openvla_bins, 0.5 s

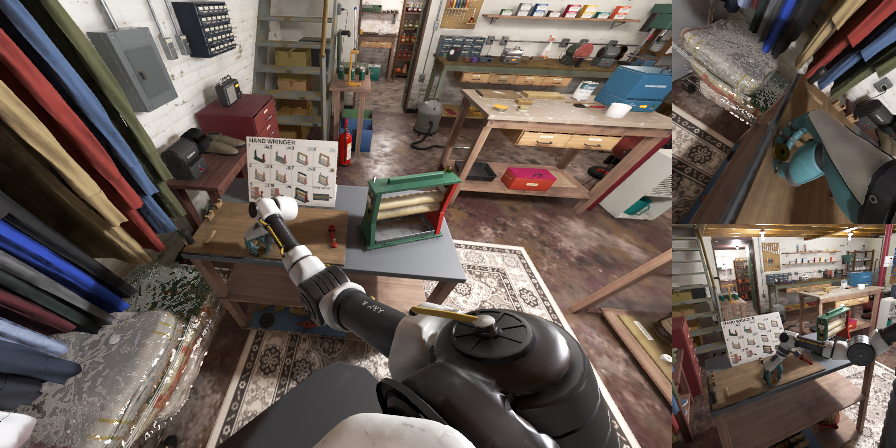R -268 95 806, -2 70 71, -100 -7 4, 20, tips 15 29 124, 24 64 125, 6 65 125, -10 40 62, -21 40 57. Base. Head -35 43. Camera 674, 2 -70 -71

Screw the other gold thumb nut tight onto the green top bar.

128 109 109 128 128 128 17 127 114 135 129 135 131 128 135 132 128 129 125 127 129 125 128 128 128 128 128
